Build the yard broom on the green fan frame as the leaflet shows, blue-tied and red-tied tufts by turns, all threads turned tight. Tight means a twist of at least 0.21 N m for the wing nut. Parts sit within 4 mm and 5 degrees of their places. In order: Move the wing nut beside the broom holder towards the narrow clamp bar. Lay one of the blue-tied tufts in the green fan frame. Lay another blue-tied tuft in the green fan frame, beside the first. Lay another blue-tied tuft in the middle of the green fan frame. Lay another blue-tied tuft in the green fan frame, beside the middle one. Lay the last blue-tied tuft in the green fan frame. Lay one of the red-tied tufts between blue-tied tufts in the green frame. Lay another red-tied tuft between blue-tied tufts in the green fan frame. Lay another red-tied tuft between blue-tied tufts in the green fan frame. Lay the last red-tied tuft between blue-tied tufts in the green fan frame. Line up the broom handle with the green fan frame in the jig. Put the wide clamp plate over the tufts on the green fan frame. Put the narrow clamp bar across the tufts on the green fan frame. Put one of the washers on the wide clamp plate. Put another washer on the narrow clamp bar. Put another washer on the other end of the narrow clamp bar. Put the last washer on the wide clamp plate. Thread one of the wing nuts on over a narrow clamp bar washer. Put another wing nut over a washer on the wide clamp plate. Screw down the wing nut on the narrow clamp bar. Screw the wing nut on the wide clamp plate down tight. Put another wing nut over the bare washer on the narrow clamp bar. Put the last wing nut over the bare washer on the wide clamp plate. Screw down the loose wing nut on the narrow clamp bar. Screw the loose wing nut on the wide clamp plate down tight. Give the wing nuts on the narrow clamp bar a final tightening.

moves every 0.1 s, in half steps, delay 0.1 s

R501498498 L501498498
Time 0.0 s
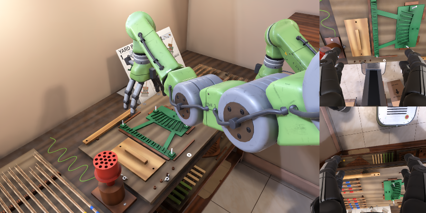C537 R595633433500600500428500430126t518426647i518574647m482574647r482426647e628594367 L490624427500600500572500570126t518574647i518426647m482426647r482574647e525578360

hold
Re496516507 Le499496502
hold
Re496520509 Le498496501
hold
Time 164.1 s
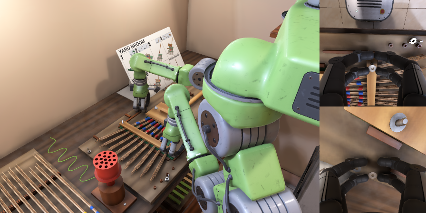C537 R479685494500600500479500402017t518483630i518517630m482517630r482483630e544614452 L515674411500600500436500423000t518508630i518495630m482486631r482513631e538636342

L502516499
L502518499
Ri500501501 L500510500
L500502500
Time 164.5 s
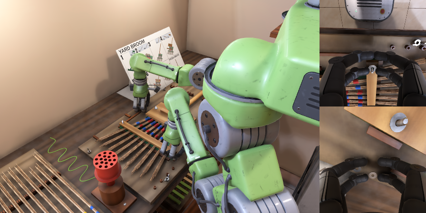C537 R479685494500600500479500402017t518483630i518517630m482517630r482483630e544614452 L515677411500600500436500423000t518508630i518495630m482486631r482513631e538639342

Rt500499501m500501501
hold
Li500502498
Ri500501501 Lt500502500i500498500m500502499r500499499
L501498498t500507501i500491501m500498500r500503500
L501496498t500511501i500486501m500495500r500505500
L502492499m500494500r500506500
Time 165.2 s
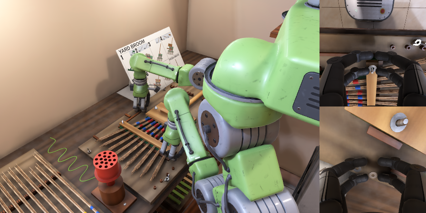C537 R479684494500600500479500402018t518483631i518517631m482517631r482483630e544614452 L515677411500600500436500423010t518514631i518489631m482485630r482515630e538639341

L502482499t500505500m500496500r500504500
L500470500
Ri500502501 L502458499
L502450499
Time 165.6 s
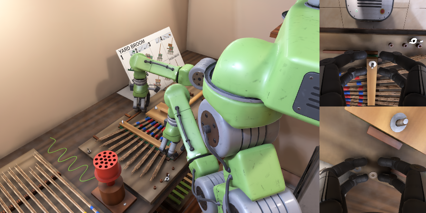C537 R479684494500600500479500402018t518483631i518517631m482517631r482483630e544614452 L515671411500600500436500423022t518519631i518481631m482481630r482519630e538635342

L501456498
L499468498
L500484500
L502494499
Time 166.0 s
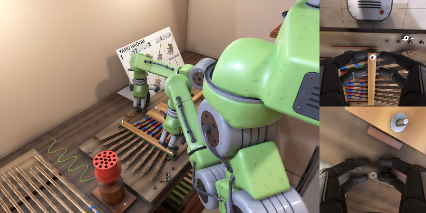C537 R479684494500600500479500402018t518483631i518517631m482517631r482483630e544614452 L515664411500600500436500423023t518519631i518481631m482481630r482519630e538629342

hold
Ri500501501
hold
Rt500499500 Lt500506506i500494506m500494506r500506506
Lt500520514i500477515m500477516r500523516
Lt500540516i500457516m500457517r500542517
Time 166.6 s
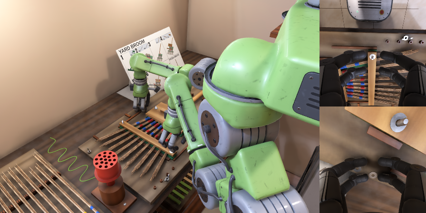C537 R479684494500600500479500402019t518482631i518517631m482517631r482483630e544614452 L516664411500600500436500423036t518526638i518474638m482475637r482526637e538629343

Lt500545510i500453510m500452510r500547510
Lt500534502i500466501r500533501
Lt500518498i500483498m500483498r500517498
hold
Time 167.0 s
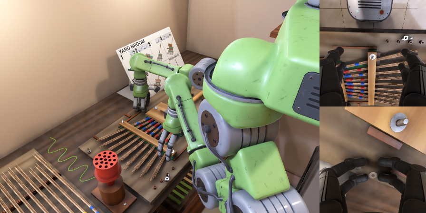C537 R479684494500600500479500402019t518482631i518517631m482517631r482483630e544614452 L516664411500600500436500423126t519572647i518428647m482427647r482572647e538629343

Lm500499499
Rt500503500i500498500m500498500r500502500 Lt500495500i500503500m500503500r500498500
Rt500505500i500495500m500495500r500504500 Lt500488500i500509500m500508500r500491500
Lt500487500i500512500m500511500r500489500
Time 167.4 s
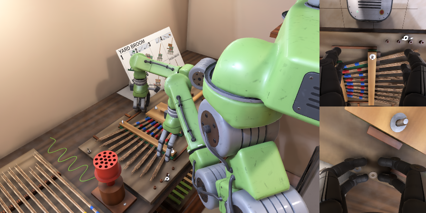C537 R479684494500600500479500402015t518485631i518516630m482516631r482484630e544614452 L516664411500600500436500423123t519568647i518430647m482430647r482570647e538629342

Rt500504500i500495500m500495500r500505500 Lt500490499i500511499m500510499r500490499
Rt500503500i500495500m500495500r500504500 Lt500494499i500511499m500510499r500490499
Rt500503500i500495500m500499500r500499500 Lt500496500i500511500m500510500r500489500
Rt500503500i500495500 Lt500496500i500512500m500511500r500488500
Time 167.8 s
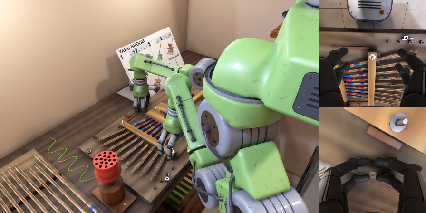C537 R479684494500600500479500402005t518489631i518510630m482513631r482486631e544614452 L516664411500600500436500423097t519557646i518444646m482443647r482557647e538629342

Rt500504500i500495500m500500499r500500499 Lt500495500i500513500m500512500r500488500
Rt500504500i500495500 Lt500493500i500512500m500511500r500488500
Rt500504500 Lt500492500i500512500m500512500r500488500
Rt500504500i500498500 Lt500491500i500512500m500512500r500488500
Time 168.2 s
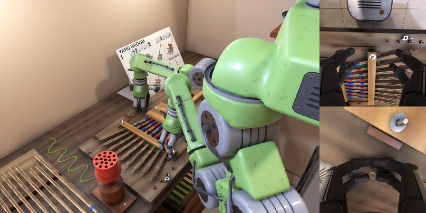C537 R479684494500600500479500402000t518493631i518506631m482513630r482486630e544614452 L515664411500600500436500423076t519550646i518459646m482456647r482543647e538629343

Rt500500499i500497499m500497499r500503499 Lt500491500i500512500m500512500r500488500
Rt500502498i500494497m500494498r500506498 Lt500491500i500512500m500512500r500488500
Lt500491500i500512500m500512500r500488500
Rt500503498m500494497 Lt500488500i500512500m500512500r500488500
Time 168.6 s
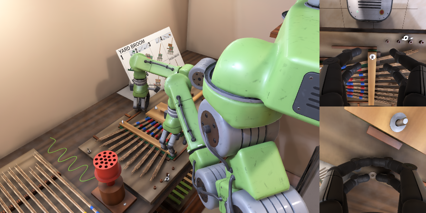C537 R479684494500600500479500402000t518493630i518505630m482513631r482486631e544614452 L515664411500600500436500423050t519539646i518472647m482470647r482529647e538629343

Ri500495497r500506497 Lt500488500i500512500m500513500r500488500
Lt500488500i500512500m500513500r500488500
Lt500488500i500505500m500506500r500494500
Lt500488500i500505500m500506500r500494500
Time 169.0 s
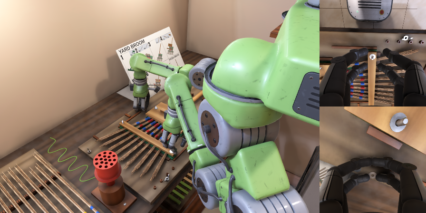C537 R479684494500600500479500402000t518493630i518505630m482513631r482486631e544614452 L516664411500600500436500423023t518524646i518485647m482484647r482516647e538629343

Lt500488500
Lt500499499i500507498m500507498r500493498
Lt500499500i500501500m500502500r500499500
Lt500499500i500501499m500502499r500498499
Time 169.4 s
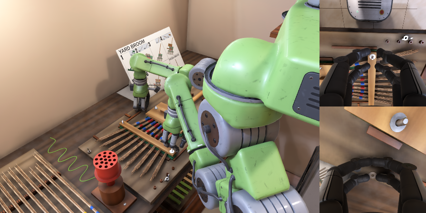C537 R479684494500600500479500402000t518493630i518505630m482513631r482486631e544614452 L516664411500600500436500423011t519517646i518490646m482489646r482511646e538629343

R501492498 L500500494500492500500t500494499i500504498m500505498r500495498
R501484498 L499500488500484500500t500499500i500499500m500499500r500501500
R502474499 L497500484500480500500t499500500i500500501m500500501r500500501
R502466499 L497500484500480500500t500498499i500504499m500503499r500497499
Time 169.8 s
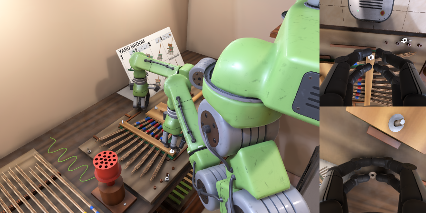C537 R479682494500600500479500402000t518493630i518505630m482513631r482486631e545613452 L515664409500600500444500417008t518514646i518490646m482490646r482510646e538629341

R504446499 L498498486500480500500t500500501i500499500m500499500r500501500
R500430492500498500500 L499498488500478500500t500499501i500497501m500498501r500502501
R488438460500490500500 L499498488500478500500m500496501
R475454422499480498500 L498500486500480500500i500497501r500503501
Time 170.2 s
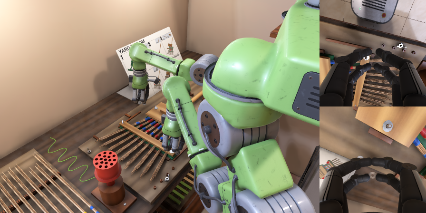C537 R478670491499600501482501402000t518493630i518505630m482513631r482486631e545608450 L514664407500600500457500410008t518513647i518488646m482489647r482511647e539629339

R467476395499470498500t500501499i500497498m500496498r500504498 L498500486500480500500
R463490386499462498500 L498500486500480500500
R465498394500464500500i500498498 L499500488500480500500
R472498410498468501500 L499500488500478500500
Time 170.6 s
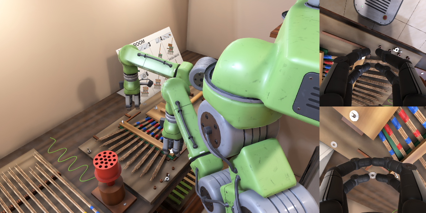C537 R471667471500600501504501400000t518492630i518505630m482513631r482486631e543608442 L513664404500600500469501405009t518512647i518487647m482488646r482513647e540629338

R480500433498478501500t500501499i500498499 L499498490498478501500
R487498454498486501500 L499498490498480501500
R493498477 L499500490501480502500
L501500489501480502500
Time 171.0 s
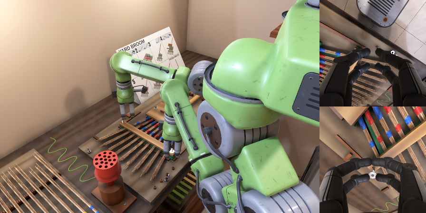C537 R466667458500600500518500402000t518492630i518505630m482513631r482486631e540608435 L513664402500600500487500401009t518512647i518487647m482488646r482513647e540629336

L501500489500480500500
R502500501500500500500 L499500490500480500500
L499498490500478500500
L499498490500478500500
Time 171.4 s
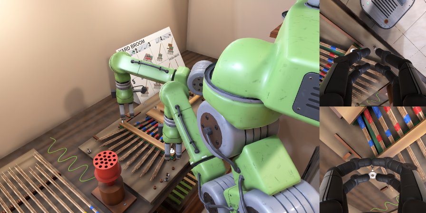C537 R466667458500600500518500402000t518492630i518505630m482513631r482486631e540608435 L512664400500600500502500400009t518512647i518487647m482488646r482513647e541629334

R504498499 L499500490500480500500
L499500490500480500500
L500500487500480500500
L500498487500480500500
